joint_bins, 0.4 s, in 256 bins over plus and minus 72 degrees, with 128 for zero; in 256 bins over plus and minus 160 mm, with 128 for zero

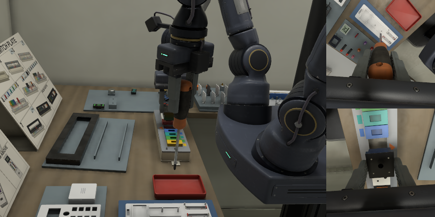R joints -8 21 10 129 -35 42 136, 324 -143 105, 0 0 -100, 100 1 0, 46. L joints -41 1 -35 106 -20 77 -41, 364 252 281, 0 0 -100, -79 -61 1, 33. Torso joints 507. Base. Camera 481 869 529, -12 -91 -38, -99 10 7

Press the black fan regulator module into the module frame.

128 134 130 130 120 123 139 83 128 128 128 128 128 128 128 0 128 128 128 128
